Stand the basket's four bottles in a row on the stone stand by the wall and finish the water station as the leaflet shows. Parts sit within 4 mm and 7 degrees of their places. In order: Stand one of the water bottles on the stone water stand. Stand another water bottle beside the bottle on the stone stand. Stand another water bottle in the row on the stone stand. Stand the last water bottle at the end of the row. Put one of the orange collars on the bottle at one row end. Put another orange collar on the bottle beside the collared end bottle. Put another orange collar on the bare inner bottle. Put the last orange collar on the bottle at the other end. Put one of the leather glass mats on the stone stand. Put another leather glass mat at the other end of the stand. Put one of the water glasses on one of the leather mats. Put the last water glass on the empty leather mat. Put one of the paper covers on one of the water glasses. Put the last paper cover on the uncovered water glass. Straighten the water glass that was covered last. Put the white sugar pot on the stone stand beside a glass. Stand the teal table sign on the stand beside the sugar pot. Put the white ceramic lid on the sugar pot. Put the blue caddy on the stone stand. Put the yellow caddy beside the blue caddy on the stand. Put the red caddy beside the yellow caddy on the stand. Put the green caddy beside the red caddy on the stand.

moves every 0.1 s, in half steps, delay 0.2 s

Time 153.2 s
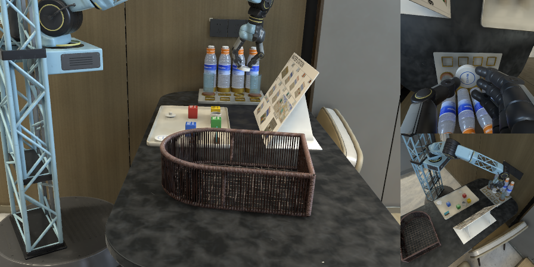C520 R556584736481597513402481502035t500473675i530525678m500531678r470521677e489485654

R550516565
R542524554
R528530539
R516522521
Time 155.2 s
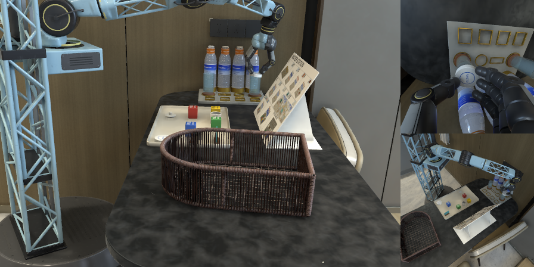C520 R570596756484598515401484502035t500473675i530525677m500531679r470523677e493505675

R496500501500500490500
R496500498501500492500t500506499
R497502500501500492500t500504499i500499500m500495499r500501501
R496502501501500492500t500499500i500503500m500498499r500505501
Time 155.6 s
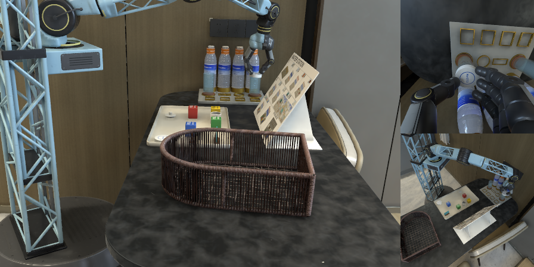C520 R569597756491599514400491502035t500473675i530525678m500531679r470523677e492499671

R493500501499500493500t500495500i500505500m500500499r500507501
R494500499499500493500t500494500i500506500r500507500
R497500500501500494500t500494500m500501500
R497500500500500497500t500497500r500502500
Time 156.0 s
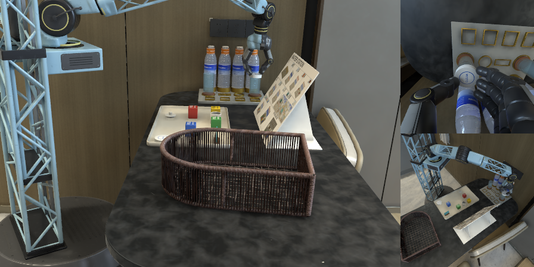C520 R568597757497599514400496502038t500470675i530529678m500530678r470529678e491495669

hold
R500498500
hold
hold
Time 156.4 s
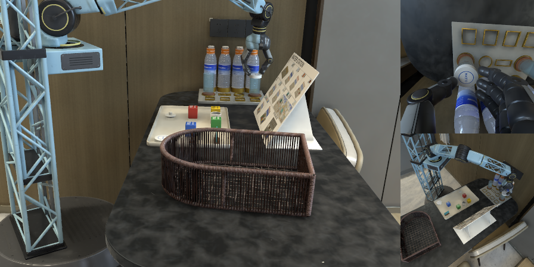C520 R568597757498599514400498502041t500467675i530531678m500531678r470531678e491494669

R495480494
R489462483500502500500
R475458458500506500500
R460474435500510500500e483438429
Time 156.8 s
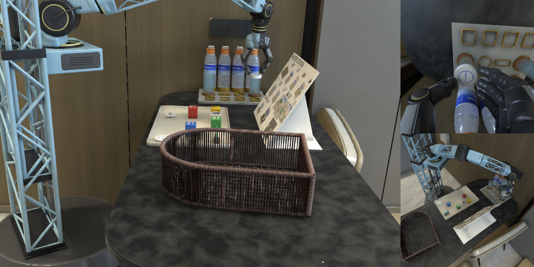C520 R567593755498599514400498503041t500467675i530531678m500531678r470531678e490490667

R446486408500518500500
R435492391498528501500
R428496384500534503500
R428500384500534503500
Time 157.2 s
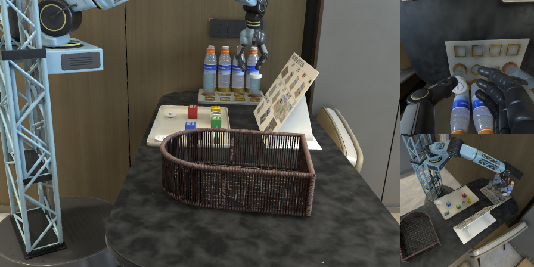C520 R556589737501599514401499516041t500467675i530531678m500531678r470531678e483474650

R428504381500534503500
R428508381500536503500
R428510384500536503500e441438440
R429510383500534503500
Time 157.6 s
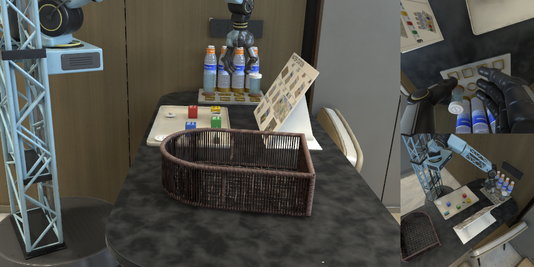C520 R541590713505599514409499541041t500467675i530531678m500531678r470531678e471456635

R430512384500534503500
R430512384500534503500
R429516386500536503500
R430516384498536501500
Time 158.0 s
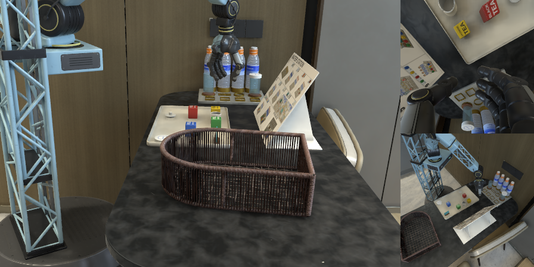C520 R524593685508599512425498566041t500467675i530531678m500531678r470531678e457444625

R430516384498534501500
R429518386500534503500
R428520384500534503500
R430520384498534501500
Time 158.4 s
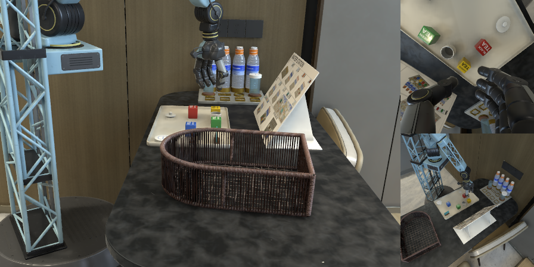C520 R511596664510599510442497581041t500467675i530531678m500531678r470531678e445435620

R430520387498536501500
R430524387500536503500
R432526386500534503500
R432526386498534501500
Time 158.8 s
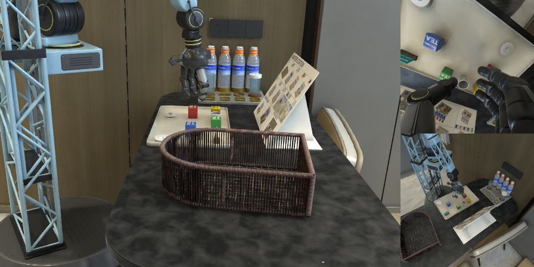C520 R494602636511599508468497595041t500467675i530531678m500531678r470531678e436431615

R430528387498536501500
R431532389498534501500
R434538389498530501500
R439542398498526501500
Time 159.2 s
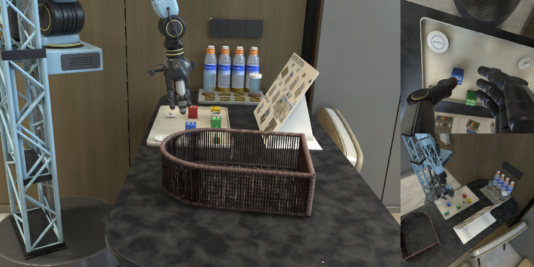C520 R481607615512599505489496599041t500467675i530531678m500531678r470531678e431431607

R453540427498516501500
R471534457498508501500
R487522480
R495510491
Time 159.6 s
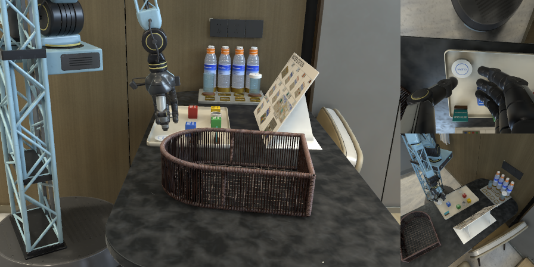C520 R471616599513599503503496600041t500467675i530531678m500531678r470531678e432435598

hold
R500500500
hold
hold
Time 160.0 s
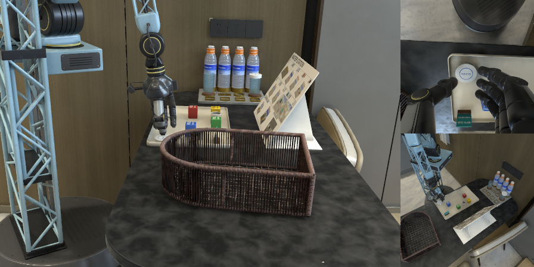C520 R471617598512599503503497600041t500467675i530531678m500531678r470531678e433436599

R502512499
R503526498
R504530499
R502524499t500501500i500499500m500499500r500499500
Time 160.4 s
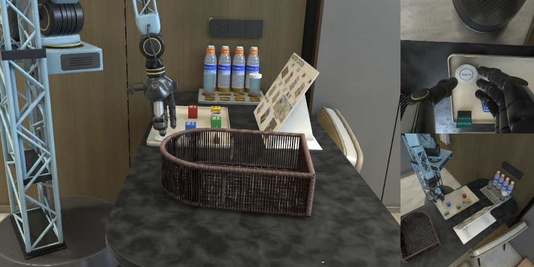C520 R471620598512599503503497600041t500467675i530531678m500531678r470531678e436438598

R500514500t500504500i500496500m500495500r500495500
R500508500
Rt500504500i500496500m500501500r500496500
R500504500t500504500i500496500m500501500r500496500
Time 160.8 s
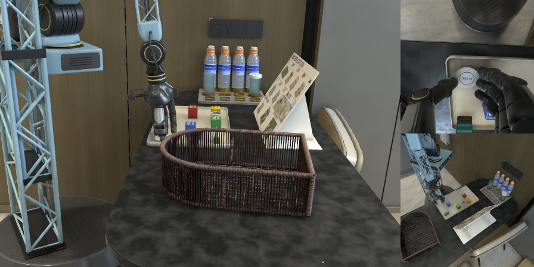C520 R471623598512599503503497600039t500468676i530528678m500530678r470527678e440441599

Rt500504500i500496500
Rt500504500
Rt500505500i500501500
Rt500501500i500499500m500499500
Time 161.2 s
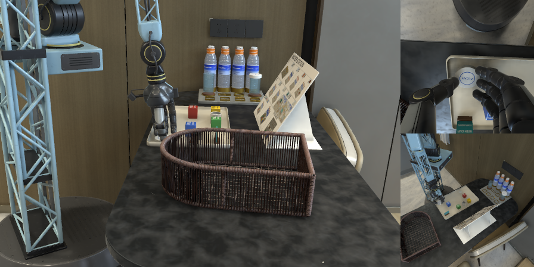C520 R471623598512599502503497600038t500470676i530525678m500531678r470524678e441441599

Rt500504498i500497499m500497499r500498499
R501502502t500503499
R500500500t500504499m500496499
R500498500r500498500
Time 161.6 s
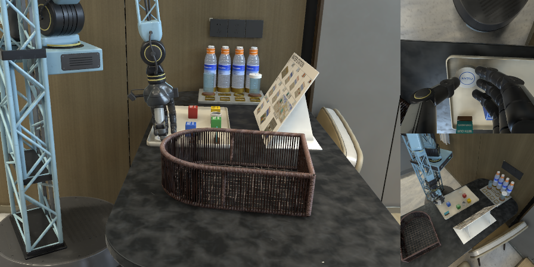C520 R471623598512599502503497600035t500472675i530525678m500531678r470522677e441441600

Rt500505499i500497499
R500494500m500496499
R501488502
R502472509
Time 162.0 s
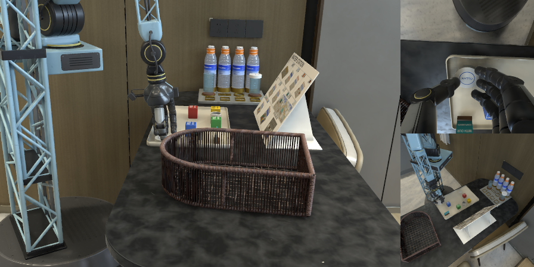C520 R471623598512599503503497600035t500472675i530524677m500531678r470521677e440440599

R504456522500498500500
R514450550500492500500
R520452578503484500500
R526458602503474500500t500506498i500496499m500495499r500499500
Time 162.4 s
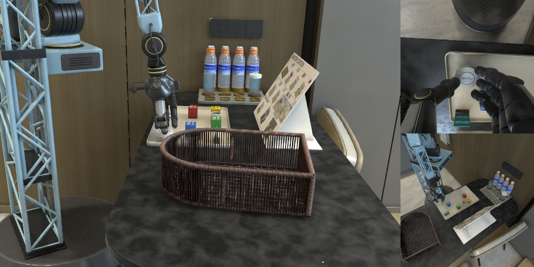C520 R473615603512599503500497600035t500472675i530524677m500531678r470520677e434434603

R530458611504466502500t500507498
R533462621506462501500t500506498
R533466621506462501500t500507498
R533470621506462501500t500508498i500495499m500494499r500499500
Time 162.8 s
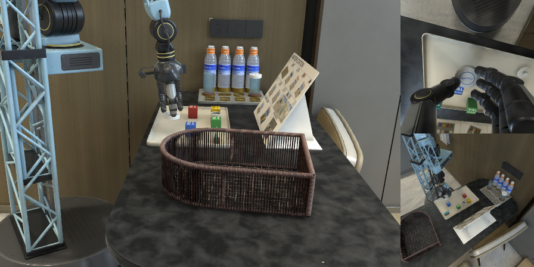C520 R479606626510599507478495597035t500472675i530524678m500531678r470520677e430429610

R535470623507462502500
R535472623507462502500
R536474624507462502500
R534476625505462504500
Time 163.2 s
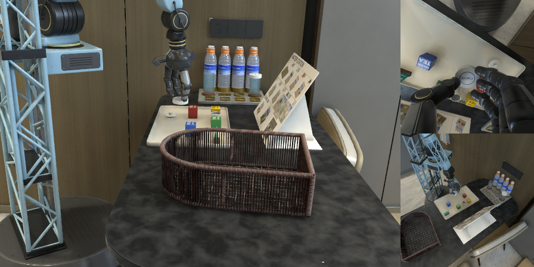C520 R486599651507599512452492588035t500473675i530525678m500531678r470519677e433429614

R535478623505462504500t500507498i500495499
R534478625507462502500t500508498
R534478625507462502500t500507498
R534480625504462502500t500506498i500496499m500495499r500501500
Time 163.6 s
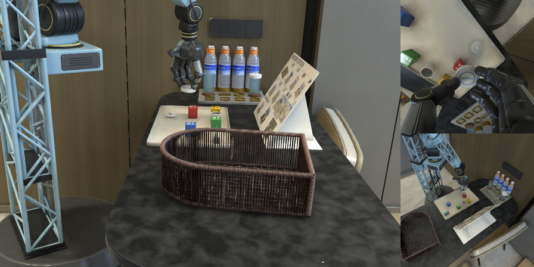C520 R493594678500599516430489571035t500473675i530525678m500531678r470519677e442434617

R536482624502462503500t500505499
R535484627502462503500
R534484625504464505500
R534486625504464505500
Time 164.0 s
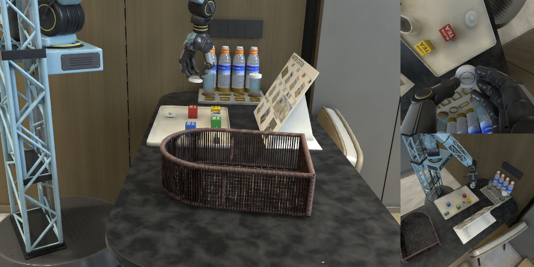C520 R500590704493598517413485548035t500473676i530524678m500531678r470520677e456443624

R534488625502462503500t500505498
R534492625502462503500t500506498
R533494627502464503500t500507498i500496499m500494499r500499500
R533502624501468502500t500508497i500495498
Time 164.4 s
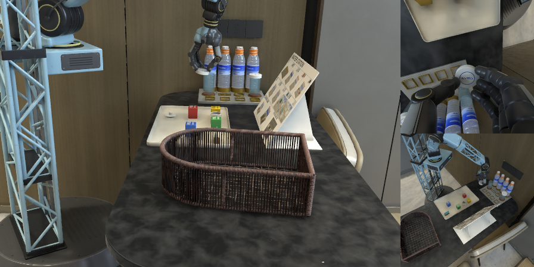C520 R507587731485598515404481522035t500473676i530524678m500531678r470520677e471456636

R531508615501474502500m500494498
R522518587502484499500
R512522551502494499500
R506516524
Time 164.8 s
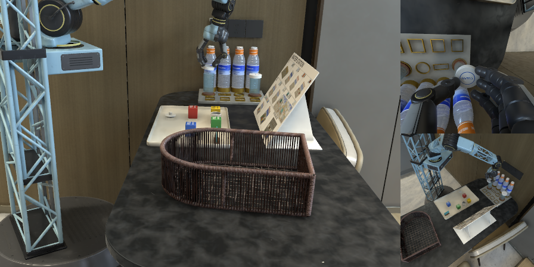C520 R513589754480597512402479503035t500473675i530525678m500531678r470519677e481470653

R505508509t500506498i500496499m500494499
Rt500505498m500495499r500501500
hold
hold
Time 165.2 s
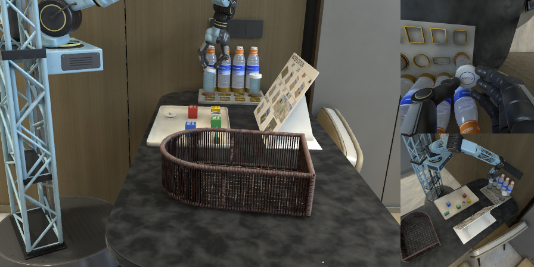C520 R514591758480597513402480503035t500473675i530525678m500531678r470519677e482472656

R498508501502500499500t500505499
R498516501
R497518502503500500500
R497516502
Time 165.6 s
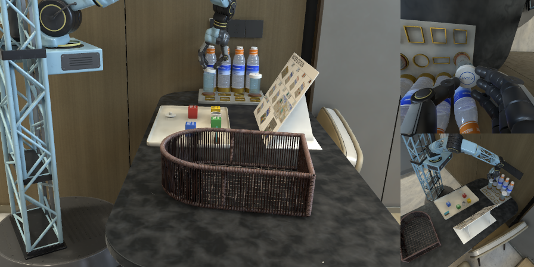C520 R514593758481597513402480502035t500473675i530524678m500531678r470520677e482473656

R496512501502500499500
R496510501500500497500t500505499i500497500m500496500r500498500
R494510499501500494500i500496500m500497500
R494510499499500493500t500505498m500497499
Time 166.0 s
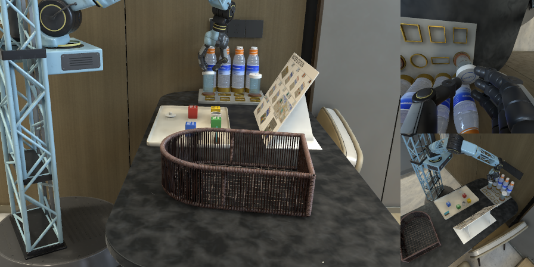C520 R514595758482597514402481502026t500477675i530523677m500526677r470519677e483473656

R494510499498500491500i500495499
R493512501498500491500t500503499
R492512499501500492500i500496499m500501500
R494512499501500492500t500502500
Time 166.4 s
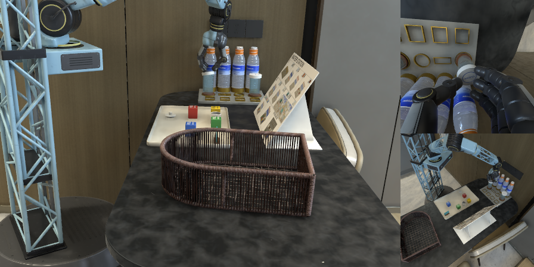C520 R513595758488598514401488502022t500478674i530523678m500523677r470518677e480469658

R494512499501500492500t500500501i500499500m500502501r500503501
R496506501501500492500t500493502i500507501m500505501r500509501
R494502499501500492500t500489502i500511501m500507501r500512501
R496502501499500493500t500490501i500512501r500510500
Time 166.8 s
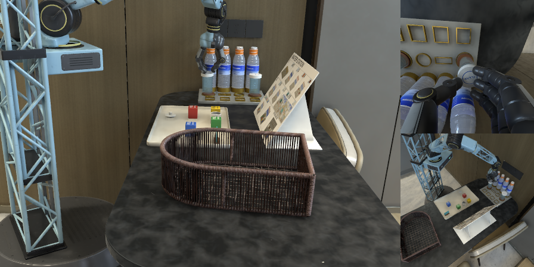C520 R512597758494599514400494502025t500477675i530520677m500525677r470521678e478466659

R496502501t500492501i500511502r500506500
R497502500500500497500t500496500i500509501
Ri500507501
Ri500505501
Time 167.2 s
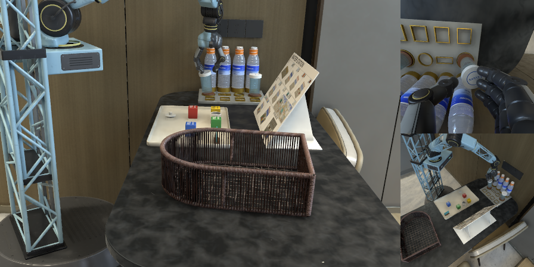C520 R512596758497599513400497502041t500467676i530531677m500531678r470531678e477463660

Ri500502501
hold
Ri500500501
R498500501i500499501
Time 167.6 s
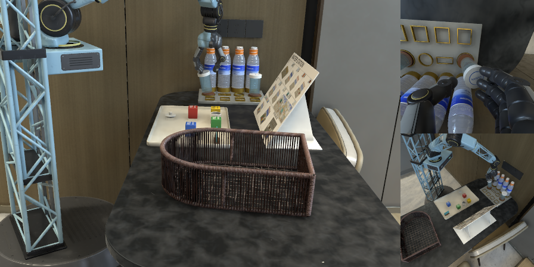C520 R512597758497599513400497502042t500466676i530534678m500531678r470531678e476463660

R498498501
Ri500499501e504502495
Ri500498501
R502500499i500498500
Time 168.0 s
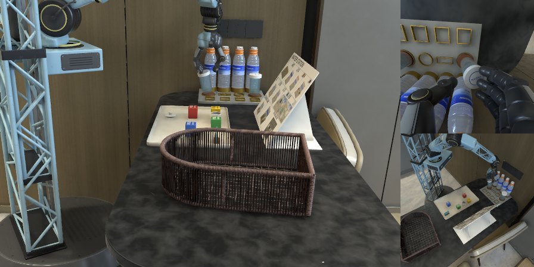C520 R511596758498599514400497502042t500466676i530533679m500531678r470531678e477463660

Ri500498499
hold
R506500501
R510500503
R511500501
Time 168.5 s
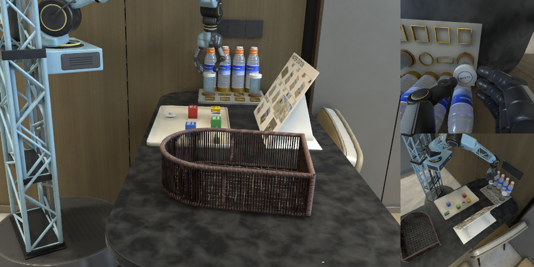C520 R512596758498599514400497502042t500466676i530531678m500531678r470531678e477464659

R511498501
R511498501
R511498501
R511496501
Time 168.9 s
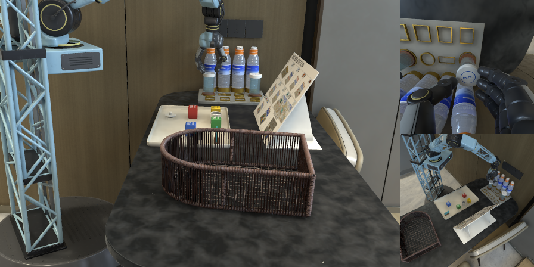C520 R514596758498599514400497502042t500466676i530531678m500531678r470531678e478465659

R508492501497500500500t500498500i500502500m500502500r500503500
R500488500493500498500t500495500i500506500m500506500r500506500
R493486501490500497500t500491500i500509500m500509500r500509500
R486490498489500499500t500489500i500511500m500511500r500511500
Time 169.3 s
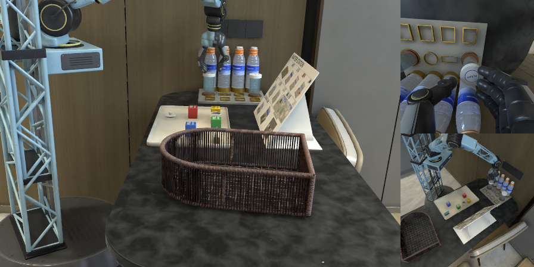C520 R516595759498599513400497502043t500466676i530532678m500532678r470532678e477465661

R483498498489500499500t500489500i500511500m500510500r500510500
R480502498488500497500r500507500
R483500498488500497500i500504500
R489498499
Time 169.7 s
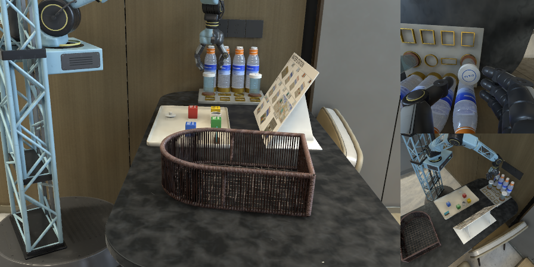C520 R513594758499600505400499502066t500455676i530544678m500544678r470544678e475462666

R496500498
hold
hold
hold
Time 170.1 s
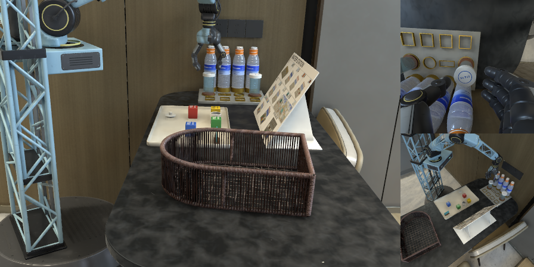C520 R511594758500600500400500502071t500452676i530546678m500546678r470546678e474461668

hold
R503512500
R508524501
R508534501
R503536500
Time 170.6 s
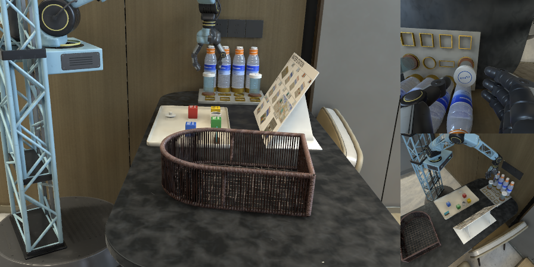C520 R512596758500600500400500502071t500452676i530546678m500546678r470546678e475463669

R499538498
R500538500
R500536500
R500534500t500502500i500498500m500498500r500498500
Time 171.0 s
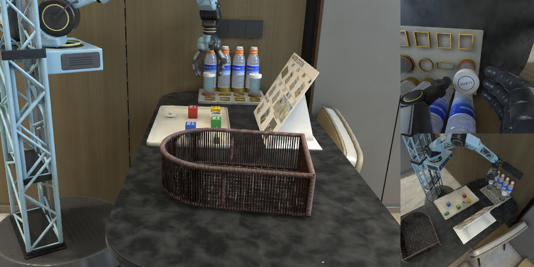C520 R512603758500600500400500502071t500452676i530546678m500546678r470546678e477467671

R502522499t500505500i500495500m500495500r500495500
R500508500t500509500i500491500m500492500r500491500
R500500500t500511500i500489500m500489500r500489500
R500502500t500503500i500499500m500499500r500499500
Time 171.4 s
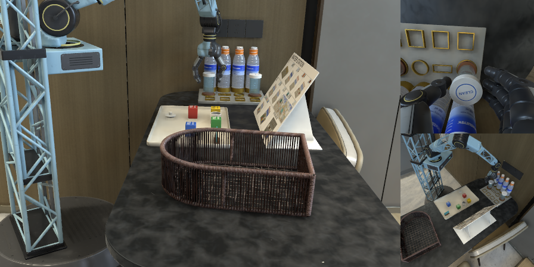C520 R513609758500600500400500502066t500454676i530543678m500543678r470543678e479469672

R500502500t500504500i500498500m500498500r500498500
Rt500507498i500496499m500496499r500496499
Rt500511498i500493499m500493499r500493499
hold
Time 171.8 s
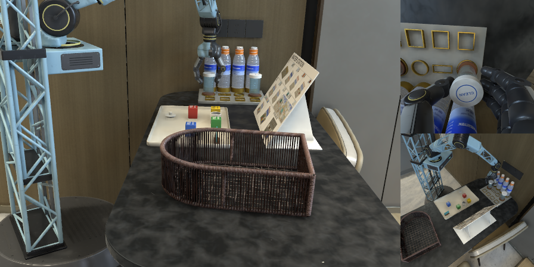C520 R512609758500600500400500502054t500461676i530538678m500538678r470537678e479469672

R500498500t500508499i500496500m500493500r500496500
R500494500i500496500m500492499r500497500
R500492497t500507499m500490499r500497500
R501492494t500507499i500497500m500489498r500497500
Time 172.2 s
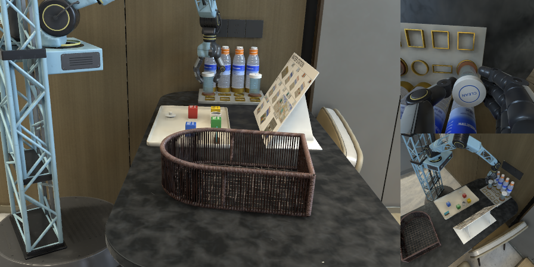C520 R512609758500600500400500502047t500467675i530531677m500537678r470531677e479469672

R501494494m500488498
Rm500489498
R500498497t500505499m500491499
Rt500504499i500501500r500501500
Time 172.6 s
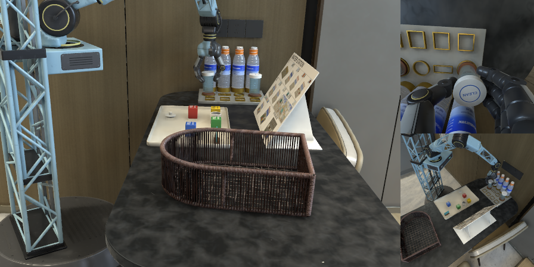C520 R512608757500600500400500502047t500467675i530528677m500537679r470528677e478468671

Rt500502499i500502500m500492498r500502500
Rt500501500m500493499
Ri500502500r500502500
R500498500498500501500t500505499i500501500m500492498r500500501
